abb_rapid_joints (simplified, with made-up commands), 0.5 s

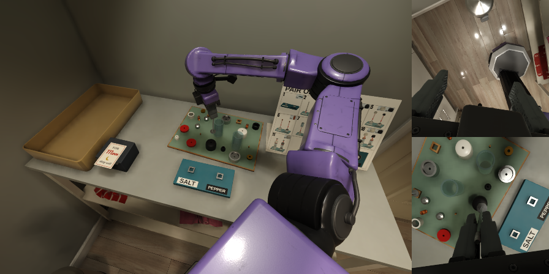R joints 137 69 42 106 -46 -115 1, 455 -417 226, -9 -20 -98, -91 41 0, 9. L joints 170 -17 -49 100 52 -104 -17, 364 434 458, 0 0 -100, 0 -100 0, 94. Torso joints 829. Base. Head -43 50. Camera 107 -53 681, 47 -44 -76, -69 -73 0
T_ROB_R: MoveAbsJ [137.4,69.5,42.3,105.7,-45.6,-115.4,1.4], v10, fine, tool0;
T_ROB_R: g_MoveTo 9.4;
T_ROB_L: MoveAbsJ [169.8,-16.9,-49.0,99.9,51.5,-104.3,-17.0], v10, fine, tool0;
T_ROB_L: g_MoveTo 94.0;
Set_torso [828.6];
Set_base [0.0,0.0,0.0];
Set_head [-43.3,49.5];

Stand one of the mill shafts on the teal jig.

T_ROB_R: MoveAbsJ [129.4,53.9,46.5,115.4,-45.7,-101.2,14.9], v300, fine, tool0;
T_ROB_R: g_MoveTo 0.0;
T_ROB_L: MoveAbsJ [169.7,-16.9,-49.0,100.1,51.5,-104.1,-17.1], v10, fine, tool0;
Set_torso [829.9];
Set_base [-0.1,0.0,0.0];
